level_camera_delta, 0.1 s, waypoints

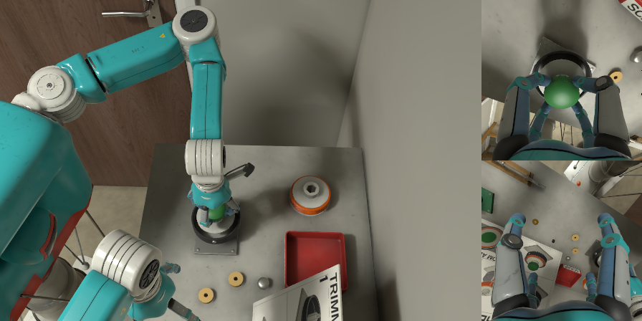R -170 800 224, 0 100 0, 36 0 93, 126, tips 0 -73 123, 72 0 123, 0 72 123, -72 0 123. L -94 950 484, 0 100 0, 94 1 -34, 46, tips 0 30 122, 30 0 122, 0 -30 122, -30 0 122. Camera 1830, -3 84 54, 100 4 0

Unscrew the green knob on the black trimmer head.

R499499500500500500500 L499499500500413500486t500473486i463500479m500537479r537500479
